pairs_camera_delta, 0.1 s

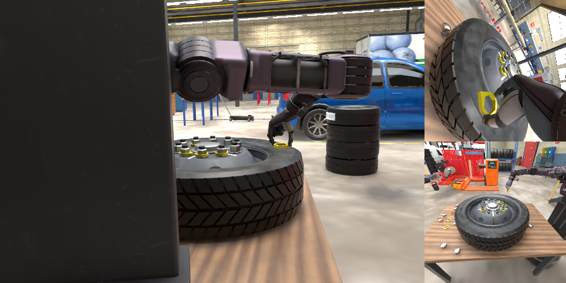R 216 4 1069, 18 89 42, -88 -5 48, 24, tips 12 14 105, 13 64 105, 5 37 57, -8 35 50, -18 34 46. Base. Camera 463, -3 -98 -17

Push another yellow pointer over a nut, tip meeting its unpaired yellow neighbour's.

position x=-26 y=-12 z=+38 rotation rx=+0.1 ry=+2.9 rz=+0.6 grip=-15 thumb thumb_x=+0 thumb_y=+5 thumb_z=+0 index index_x=+0 index_y=-5 index_z=-1 middle middle_x=+0 middle_y=+0 middle_z=+0 ring ring_x=+0 ring_y=+0 ring_z=+0 little little_x=+0 little_y=+0 little_z=+0 | base forward=+0 left=+0 turn_left=+0.0
